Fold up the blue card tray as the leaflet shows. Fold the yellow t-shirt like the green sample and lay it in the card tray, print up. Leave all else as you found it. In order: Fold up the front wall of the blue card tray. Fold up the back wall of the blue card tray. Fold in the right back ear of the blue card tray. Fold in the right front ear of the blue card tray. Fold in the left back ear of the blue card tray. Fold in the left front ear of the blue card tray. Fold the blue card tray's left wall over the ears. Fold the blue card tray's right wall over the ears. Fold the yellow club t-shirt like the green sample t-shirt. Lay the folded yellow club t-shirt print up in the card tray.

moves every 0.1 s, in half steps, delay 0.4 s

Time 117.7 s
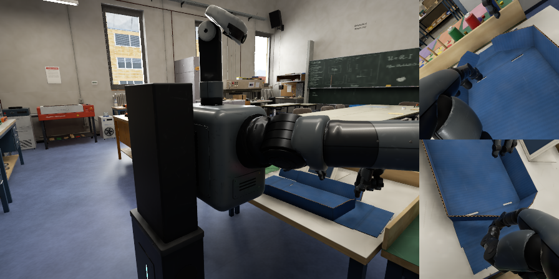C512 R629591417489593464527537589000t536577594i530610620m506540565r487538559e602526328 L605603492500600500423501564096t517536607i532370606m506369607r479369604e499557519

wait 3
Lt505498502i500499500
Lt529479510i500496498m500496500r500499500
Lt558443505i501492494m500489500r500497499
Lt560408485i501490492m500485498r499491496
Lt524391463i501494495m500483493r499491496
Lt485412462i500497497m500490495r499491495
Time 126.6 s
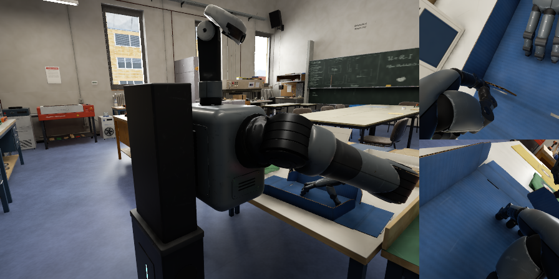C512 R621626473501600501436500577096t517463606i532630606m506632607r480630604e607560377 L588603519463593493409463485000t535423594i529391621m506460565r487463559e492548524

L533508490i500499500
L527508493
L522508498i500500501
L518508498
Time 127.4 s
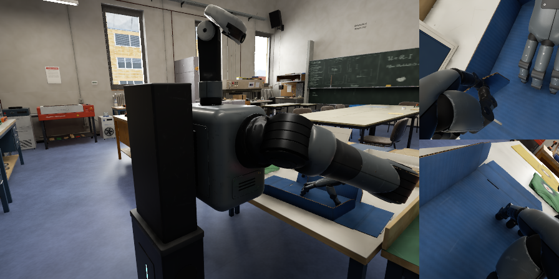C512 R621626473501600501436500577096t517463606i532630606m506632607r480630604e607560377 L599604511463593493409462485000t535423594i530390620m506460565r487463559e505550519

Rm500492504 Li500498499
Rt500502501 L500502502i500500499
L483500508
L465496514i500499499
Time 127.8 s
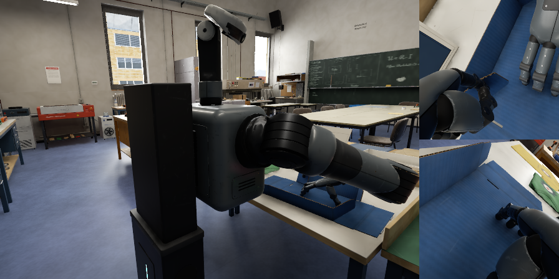C512 R621626473501600501436500577096t517463606i532630606m506632607r480630604e607560377 L601605511463593493409462485000t535423594i529391621m506460565r487463559e506550519

Rt499502502 L456494523i500499500
L455494527e454488519
L457496535e455488517
L462498540e461488514
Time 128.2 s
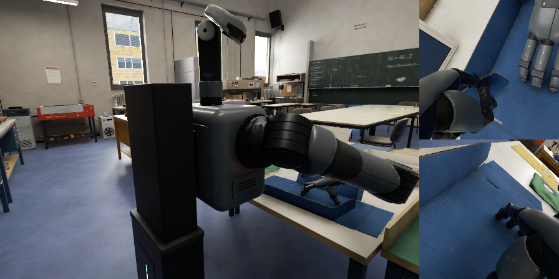C512 R621626473501600501436500577096t517463606i532630606m506632607r480630604e607560377 L598604512463593493409463485000t535423594i529391621m506460565r487463559e504550520

Rm500492505 L469504546
L475506549
L483506548
L491500545
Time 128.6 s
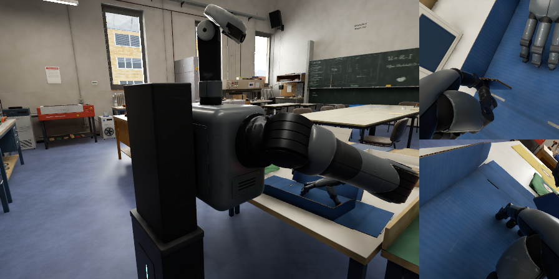C512 R621626473501600501436500577096t517463606i532630606m506632607r480630604e607560377 L588603518464593493408463485000t535423594i530390621m506460565r487463559e494548524

Rm500491505 L496484537
L501466528
L502456520
L499456508500502502500
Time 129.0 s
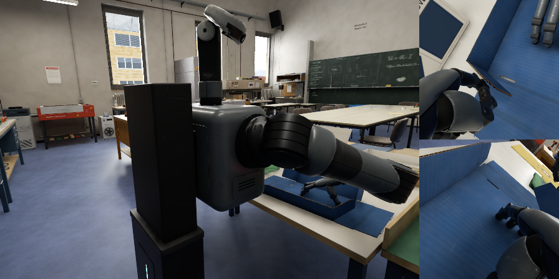C512 R621626473501600501436500577096t517463606i532630606m506632607r480630604e607560377 L583603528463593493408463485000t535423594i530390621m506460565r487463559e488547525

L474476485500512502500
L446498463500520502500
R500518498 L429510455500524502500
L429510453500526504500e436480505
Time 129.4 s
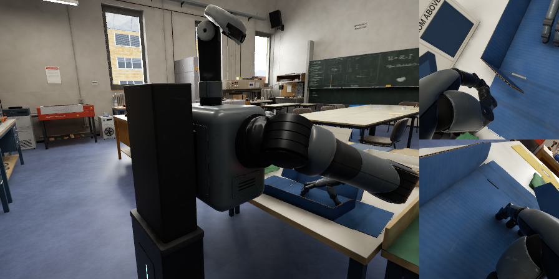C512 R621626473501600501436500577096t517463606i532630606m506632607r480630604e607560377 L582595533463593493408463485000t535423594i530390621m506460565r487463559e488544526

L431512451498528504500e436480501
Rm500491505 L433512451498528504500e441480498
L431512451498526504500
Rt499503502 L431510451498526504500
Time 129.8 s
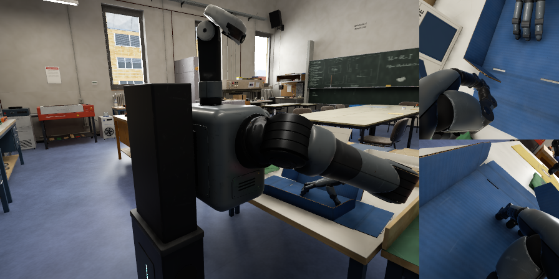C512 R621626473501600501436500577096t517463606i532630606m506631607r480630604e607560377 L570594526462592500408462498000t535423594i530390621m506460565r487463559e478542527

L431510453498526504500
L431510453498526504500
L431510453498526504500
L435514455498524504500
